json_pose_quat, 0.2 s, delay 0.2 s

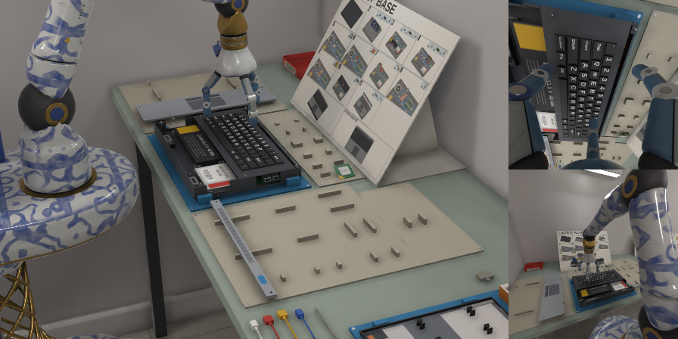R 480 51 70, 1 -2 -100, 92 -38 2, 125, tips 0 -71 147, 61 35 147, -61 35 147. Base. Camera -65 -1623 832, 29 84 -46, 94 -34 -3
{"arm": {"position": [0.480, 0.051, 0.070], "rotation": [0.013, 0.832, 0.555, 0.000], "gripper": 0.125, "thumb": [0.000, -0.071, 0.147], "index": [0.061, 0.035, 0.147], "middle": [-0.061, 0.035, 0.147]}, "base": [0.000, 0.000, 0.000]}

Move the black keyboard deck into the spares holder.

{"arm": {"position": [0.483, -0.015, 0.067], "rotation": [-0.001, 0.718, 0.696, -0.002], "gripper": 0.126, "index": [0.062, 0.035, 0.147], "middle": [-0.062, 0.035, 0.147]}, "base": [0.000, 0.000, -0.001]}
